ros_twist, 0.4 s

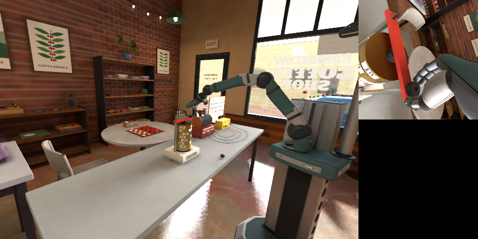R 360 -616 308, -21 -25 -94, 77 -64 0, 36, tips 15 21 124, 21 72 126, 4 73 125. Base. Camera 1090 364 550, -52 -82 -22, -85 53 4

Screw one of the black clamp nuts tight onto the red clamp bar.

twist: {linear: {x: 0.000, y: 0.000, z: 0.000}, angular: {x: 0.00, y: 0.00, z: 0.00}}
gripper: {position: 0.025}
thumb: {thumb_x: 0.000, thumb_y: 0.012, thumb_z: 0.000}
index: {index_x: 0.000, index_y: -0.020, index_z: 0.000}
middle: {middle_x: 0.000, middle_y: -0.014, middle_z: 0.000}
cmd_vel: {linear: {x: 0.000, y: 0.000}, angular: {z: 0.000}}
